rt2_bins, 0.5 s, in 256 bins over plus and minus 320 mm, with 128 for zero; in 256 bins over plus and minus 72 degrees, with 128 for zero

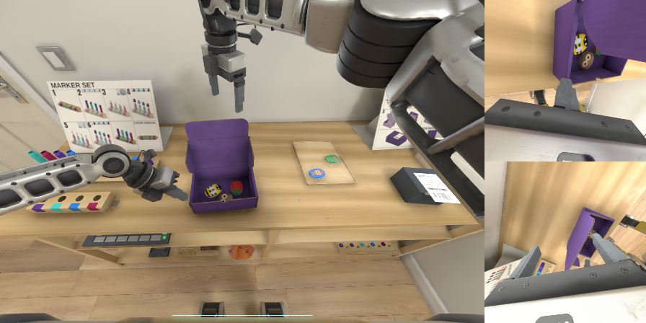R 552 45 1117, 7 0 -100, -76 -65 -5, 100. L 366 182 898, 7 -48 -87, -2 -88 48, 0. Base. Head 0 49. Camera 118 0 1341, 66 0 -75, 0 -100 0

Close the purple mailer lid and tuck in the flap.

0 130 133 125 129 127 129 23 126 127 127 129 133 136 255 128 128 128 128 128
